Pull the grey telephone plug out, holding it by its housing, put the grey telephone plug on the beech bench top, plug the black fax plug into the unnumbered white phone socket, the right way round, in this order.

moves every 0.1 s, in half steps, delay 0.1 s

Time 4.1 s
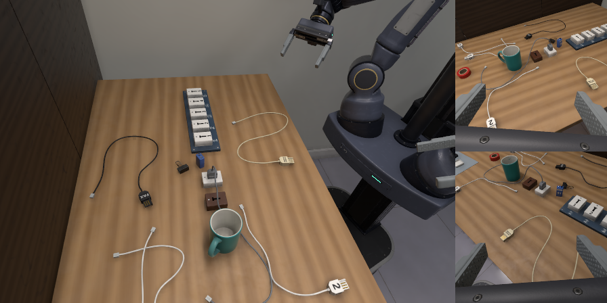C546 R565610455456559432417503556110e653540463 L608600339413547514525518595110e724550368

hold
R500494500 L500494500
R500480500e500482500 L500480500e500482500
R500464500e500464500 L500464500e500464500
R500452500e501456498 L500452500e500454500
R500450500e504458498 L500450500e500456503
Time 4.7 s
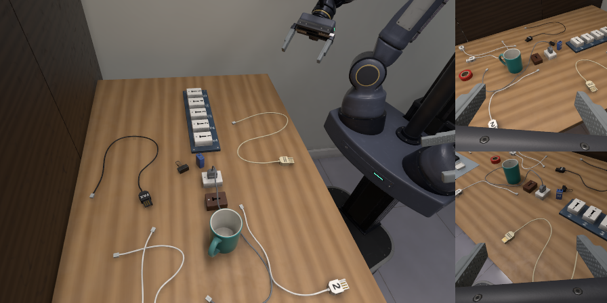C546 R565605455456559432417503556110e653536463 L608595339413547514525518595110e724547369

R500452500e503458500 L500452500e500458503
R500456500e500458500 L500456500e500458500
R500462500e497456500 L500460500e500458497
R500474500e492458504 L500474500e499460494
hold
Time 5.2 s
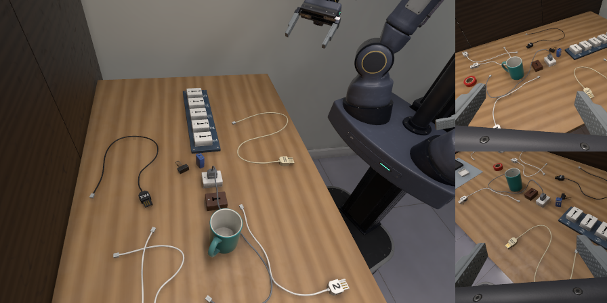C546 R565593455456559432417503556110e653525463 L608583339413547514525518595110e724535369

hold
hold
hold
hold
B502499501
B510495506
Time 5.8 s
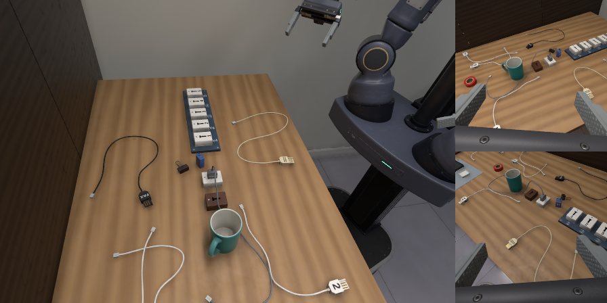C546 R565593455456559432417503556110e653522463 L608583339413547514525518595110e724533368

B523488513
B535482519
B546477525
B552475529
B554474531
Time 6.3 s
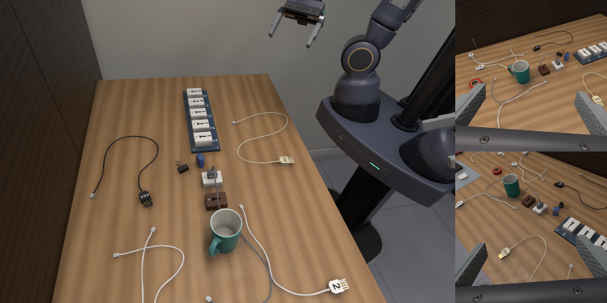C546 R549593449460559429414503551110e635522462 L597583335412547509519518596110e711533370

B552475529
B547477526
B537481521
B525487514
B512494507
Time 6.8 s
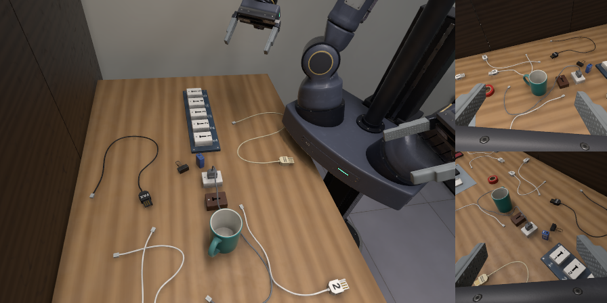C546 R517593434468559426410504542110e603522456 L577583326412547500510518598110e688533373

hold
hold
hold
L496500499
hold
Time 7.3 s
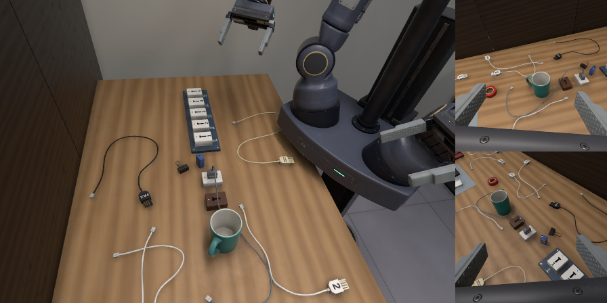C546 R515593432468559425409503541110e599522455 L576583325412547499509518598110e685533373

hold
hold
R497508490502496501460
R494518481503492500460
R487534466506488499460
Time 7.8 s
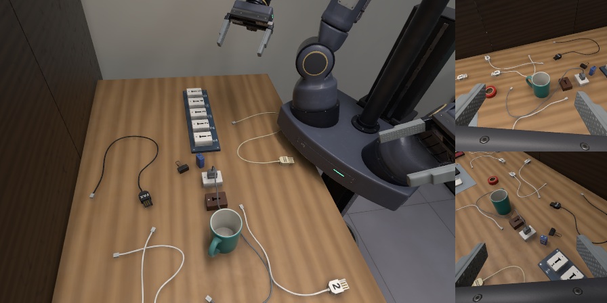C546 R514594431470559425408503539110e598522456 L575583325412547499509518598110e685533373

R483548455507484500500
R478564445507478500500
R476576438509476501460
R477582436509474501467
R479584438507476500500
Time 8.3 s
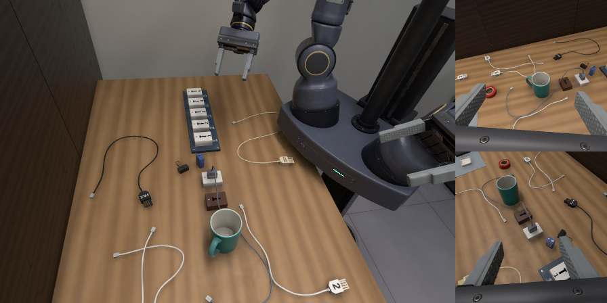C546 R509610417484564425402501522061e580520464 L575583325412547499509518598110e685533373

R478586442507476500500
R479590443506476502500
R480588446506478502500
R480590446504478501500
R480590449504480501500
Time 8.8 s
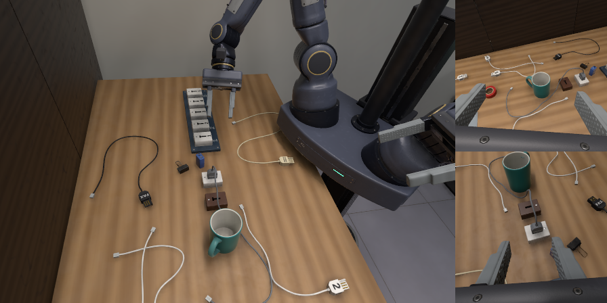C546 R503633402500569427400500500050e543526466 L575583325412547499509518598110e685533373

R482590453504480501500
R485580459504482501500
R487568466502486501500
R493550475502490501500
R495532486
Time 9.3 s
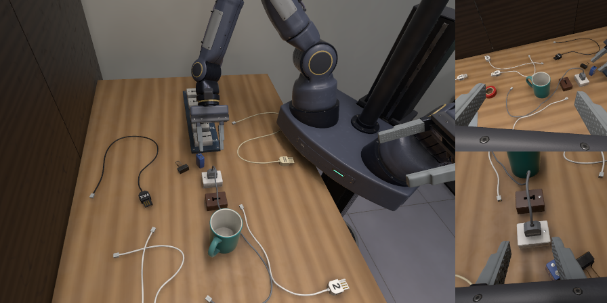C546 R499655390512570430401500483050e515543460 L575583325412547499509518598110e685533373

R499512494500498500500
R501502498
hold
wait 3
R503496502
hold
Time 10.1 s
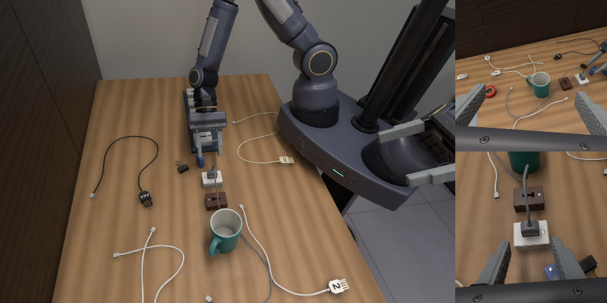C546 R498658389513571430402500481050e511547458 L575583325412547499509518598110e685533373

R502498501
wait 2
R504506495
R505514486
R508524476
R508530469
